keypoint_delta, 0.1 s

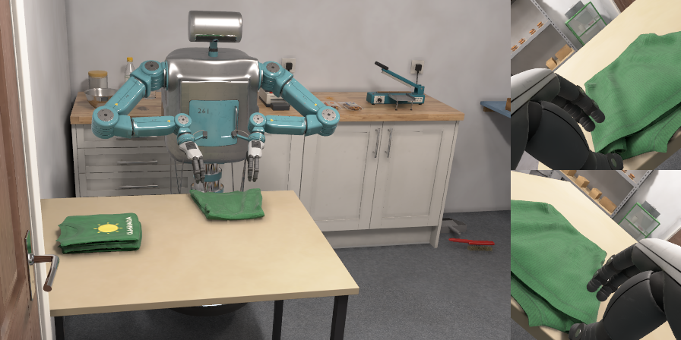R -169 792 2007, 17 97 -20, 29 -24 -92, 40, tips 15 19 124, 21 75 125, 4 74 126. L 21 792 2047, -7 97 -25, -12 24 96, 40, tips 15 -19 124, 21 -74 125, 4 -74 126. Base. Camera 856, 2 35 94, 100 -5 0

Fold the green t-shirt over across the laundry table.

R500511495495501508496501499t500500500i500500500m500500500 L502511492498501511502502502t500500500i500500500m500500500
